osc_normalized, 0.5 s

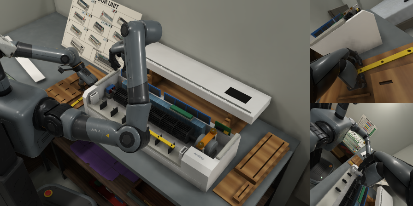R 310 -343 395, 2 7 -100, 11 99 7, 15, tips 16 31 123, 25 63 125, 6 62 124, -13 40 67. L 485 -40 7, -11 -1 -99, 6 100 -1, 12, tips 17 -26 107, 26 -66 109, 6 -44 74, -13 -40 67. Base. Camera -554 -849 1165, 66 28 -69, 39 -92 0

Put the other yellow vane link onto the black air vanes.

[0.000, 0.000, 0.000, 0.000, 0.000, 0.000, 0.68, 0.000, 0.000, 0.000, 0.000, 0.000, 0.000, 0.000, 0.000, 0.000, 0.000, 0.000, 0.000, 0.002, 0.001, -0.001, 0.000, 0.000, 0.000, 0.92, -0.001, -0.035, -0.001, -0.008, 0.047, 0.000, 0.000, 0.000, 0.000, 0.000, 0.000, 0.000, 0.000, 0.000, 0.000]
